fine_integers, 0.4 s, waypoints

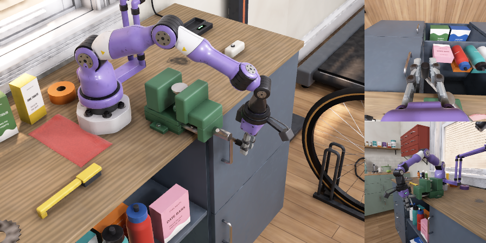R 371 150 856, -19 3 -98, 6 -100 -4, 16. Camera 882 -671 1697, -52 59 -61, 77 63 -6
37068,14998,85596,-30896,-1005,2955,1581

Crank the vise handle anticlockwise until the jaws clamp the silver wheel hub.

36879,6522,85937,-30383,-970,2785,660
